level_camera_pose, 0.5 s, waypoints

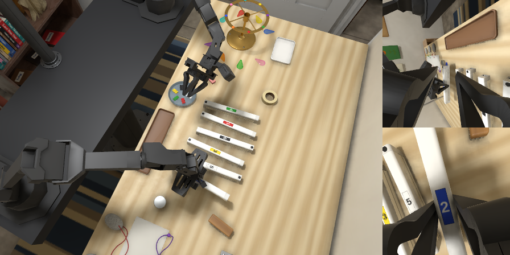R 19 868 149, 26 96 -11, -51 4 -86, 20. L -15 757 421, -49 50 -72, 51 83 23, 28. Camera 930, -1 93 37, 100 1 0
R505717287526596489449504414020 L496689355451550428551583523028

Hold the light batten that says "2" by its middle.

R499702309557582501447538424010 L493693350451550429551583523028
